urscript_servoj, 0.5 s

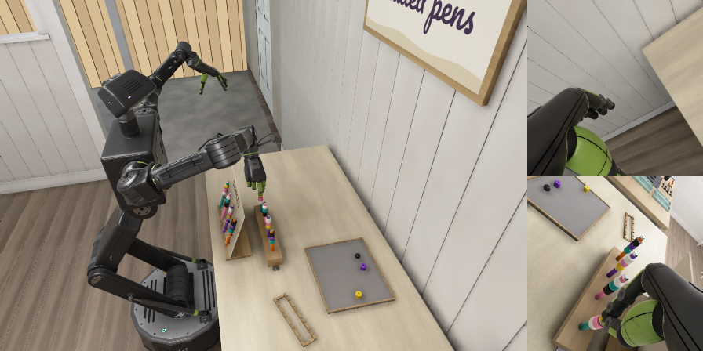R joints 115 13 -118 95 -80 102 -20, 458 -120 153, 1 0 -100, 5 -100 0, 0, tips 17 39 124, 22 45 124, 7 58 126, -10 42 56, -22 42 51. L joints 89 93 -43 116 -88 99 -151, 339 432 347, 0 0 -100, -99 -10 0, 96, tips 15 12 123, 21 -106 124, 4 -106 125, -13 -107 122, -28 -104 102. Torso joints 415. Base. Camera 311 -1145 1035, 12 78 -62, 98 -19 -5
servoj([1.9986, 0.2210, -2.0677, 1.6566, -1.3884, 1.7739, -0.3451]) # right
rq_move(255) # right
set_thumb([0.017, 0.039, 0.124]) # right
set_index([0.022, 0.045, 0.124]) # right
set_middle([0.007, 0.058, 0.126]) # right
set_ring([-0.010, 0.042, 0.056]) # right
set_little([-0.022, 0.042, 0.051]) # right
servoj([1.5536, 1.6213, -0.7489, 2.0308, -1.5291, 1.7255, -2.6410]) # left
rq_move(0) # left
set_thumb([0.015, 0.012, 0.123]) # left
set_index([0.021, -0.106, 0.124]) # left
set_middle([0.004, -0.106, 0.125]) # left
set_ring([-0.013, -0.107, 0.122]) # left
set_little([-0.028, -0.104, 0.102]) # left
set_torso([0.415])
set_base([0.000, 0.000, 0.0000])

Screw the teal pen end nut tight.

servoj([1.8929, 0.1908, -2.0774, 1.2417, -0.9292, 1.8874, 0.3099]) # right
set_thumb([0.016, 0.053, 0.119]) # right
set_index([0.022, 0.043, 0.123]) # right
set_middle([0.006, 0.047, 0.121]) # right
set_ring([-0.010, 0.043, 0.056]) # right
set_little([-0.021, 0.041, 0.051]) # right
servoj([1.5525, 1.6263, -0.7509, 2.0327, -1.5270, 1.7204, -2.6421]) # left
set_base([0.000, 0.000, -0.0001])
